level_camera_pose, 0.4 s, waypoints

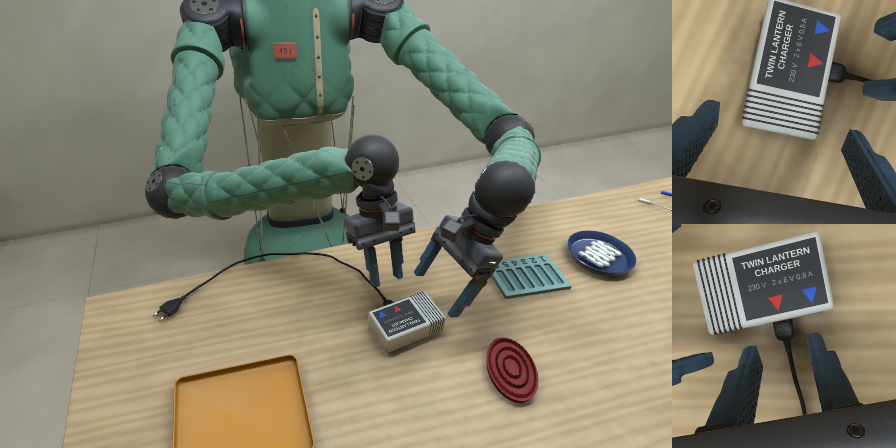R 88 592 575, 15 94 -32, -91 0 -42, 36. L 177 598 546, -40 90 -18, -41 0 91, 95. Camera 1478, 0 64 77, 100 0 0
R522648394515594468409500458036 L544650387460590482459500591095

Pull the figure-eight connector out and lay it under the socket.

R524662392514594468409500459036 L541664385
